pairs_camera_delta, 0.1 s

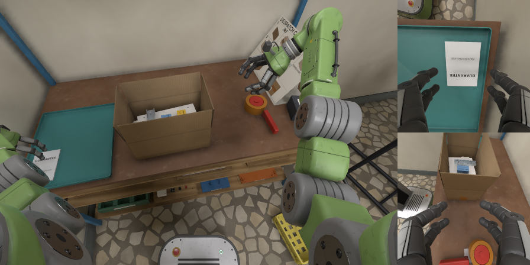R 179 -185 668, -66 44 61, -19 -88 44, 60, tips 19 -38 147, 18 38 146, -18 38 146, -18 -38 146. L -665 90 707, 0 57 82, -98 16 -12, 97, tips 19 57 147, 18 -57 147, -18 -57 147, -18 57 147. Base. Head 0 55. Camera 734, 0 -57 -82

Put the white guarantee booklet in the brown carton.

R: position x=+0 y=+0 z=+0 thumb thumb_x=+0 thumb_y=+0 thumb_z=+0 index index_x=+0 index_y=+0 index_z=+0 middle middle_x=+0 middle_y=+0 middle_z=+0 ring ring_x=+0 ring_y=+0 ring_z=+0 | L: position x=+2 y=+15 z=+22 rotation rx=+0.0 ry=+0.0 rz=+0.0 grip=+1 thumb thumb_x=+0 thumb_y=+0 thumb_z=+0 index index_x=+0 index_y=+0 index_z=+0 middle middle_x=+0 middle_y=+0 middle_z=+0 ring ring_x=+0 ring_y=+0 ring_z=+0 | base forward=+0 left=+0 turn_left=+0.0
